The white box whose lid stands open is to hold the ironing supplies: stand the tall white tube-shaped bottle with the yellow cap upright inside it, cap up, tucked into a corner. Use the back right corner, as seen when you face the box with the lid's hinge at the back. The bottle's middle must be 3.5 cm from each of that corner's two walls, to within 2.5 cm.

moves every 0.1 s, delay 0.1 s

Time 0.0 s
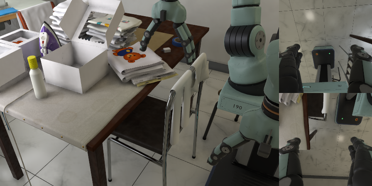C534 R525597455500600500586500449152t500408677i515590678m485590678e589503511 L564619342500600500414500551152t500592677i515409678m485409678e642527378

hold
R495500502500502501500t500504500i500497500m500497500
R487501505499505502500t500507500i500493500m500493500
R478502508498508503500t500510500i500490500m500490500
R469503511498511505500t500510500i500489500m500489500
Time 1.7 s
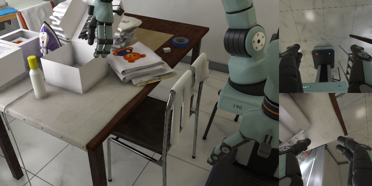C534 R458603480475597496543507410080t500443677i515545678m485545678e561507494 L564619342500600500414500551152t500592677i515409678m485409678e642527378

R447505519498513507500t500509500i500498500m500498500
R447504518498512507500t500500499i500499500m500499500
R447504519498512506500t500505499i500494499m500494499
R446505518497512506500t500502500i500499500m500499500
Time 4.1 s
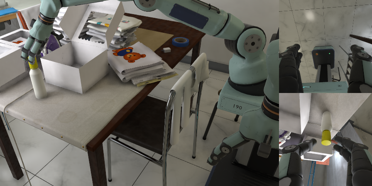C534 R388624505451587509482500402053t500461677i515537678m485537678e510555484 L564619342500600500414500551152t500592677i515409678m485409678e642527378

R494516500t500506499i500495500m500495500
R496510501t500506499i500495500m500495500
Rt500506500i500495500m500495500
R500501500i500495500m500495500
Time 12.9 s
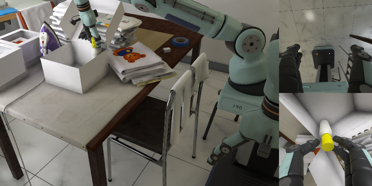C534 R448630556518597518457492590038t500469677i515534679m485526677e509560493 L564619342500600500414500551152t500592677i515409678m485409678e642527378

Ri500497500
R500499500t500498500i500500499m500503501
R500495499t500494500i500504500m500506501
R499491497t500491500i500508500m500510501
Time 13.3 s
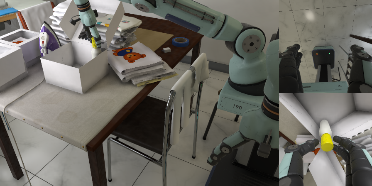C534 R448630556518597518457492590041t500468677i515533678m485530678e509560493 L564619342500600500414500551152t500592677i515409678m485409678e642527378

R499484496500499500500t500492500i500507500m500509500
R499477494500497500500t500500499i500499500m500501500
R499469491500492500500t500499500i500500499m500501500
R498465486500487500500t500497500i500503500m500503500
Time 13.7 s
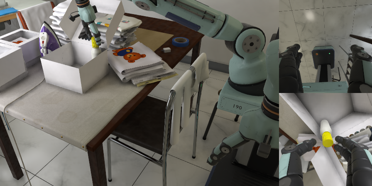C534 R448623555518597518455491589057t500460677i515539678m485539679e510557493 L564619342500600500414500551152t500592677i515409678m485409678e642527378

R499462482500485500500t500492500i500508500m500508500
R500463480500485499500
R500467480500486499500
R500472482500488499500
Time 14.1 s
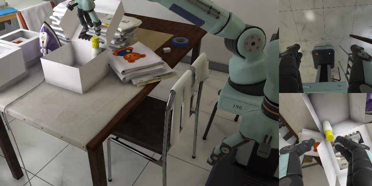C534 R447608548513597521438491578066t500455677i515544678m485544679e515547489 L564619342500600500414500551152t500592677i515409678m485409678e642527378

R500478486500491500500
R500484491500494500500
R501492495500496500500
hold
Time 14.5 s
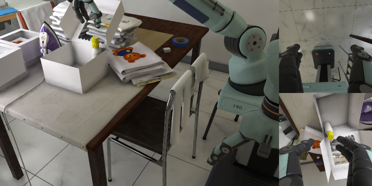C534 R447598541510597523427491568069t500453676i515545678m485546679e518541485 L564619342500600500414500551152t500592677i515409678m485409678e642527378

hold
hold
hold
hold
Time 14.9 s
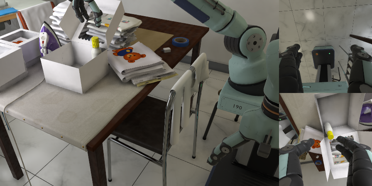C534 R447598541510597523426491567069t500453676i515545678m485546679e519540485 L564619342500600500414500551152t500592677i515409678m485409678e642527378

R500500500
hold
hold
hold
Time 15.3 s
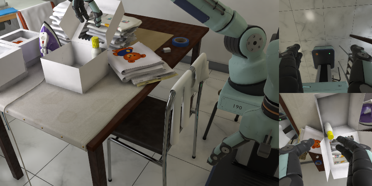C534 R447598541510597523426491567069t500453676i515545678m485546679e519540485 L564619342500600500414500551152t500592677i515409678m485409678e642527378

hold
hold
hold
hold
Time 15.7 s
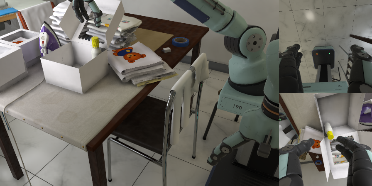C534 R447598541510597523426491567069t500453676i515545678m485546679e519540485 L564619342500600500414500551152t500592677i515409678m485409678e642527378

done
